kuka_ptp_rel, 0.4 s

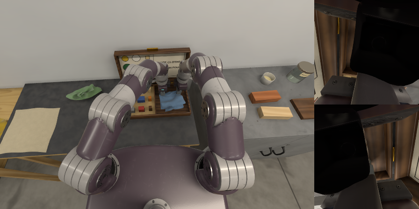R joints -4 62 24 56 5 38 -94, 558 -139 34, 0 5 -100, 100 7 0, 3. L joints -23 69 19 46 5 44 -65, 548 -36 34, 1 -7 -100, -100 -8 0, 2. Torso joints 831. Base. Head 0 60. Camera 11 -1 830, 49 0 -87, 0 -100 0

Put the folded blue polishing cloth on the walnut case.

R: PTP_REL {A1 -0.02, A2 1.46, A3 -0.71, A4 -1.40, A5 -0.07, A6 0.64, A7 0.11}
R: GRIP(0.0)
L: PTP_REL {A1 0.18, A2 1.72, A3 -0.93, A4 -1.53, A5 -0.06, A6 0.73, A7 -0.10}
L: GRIP(0.0)
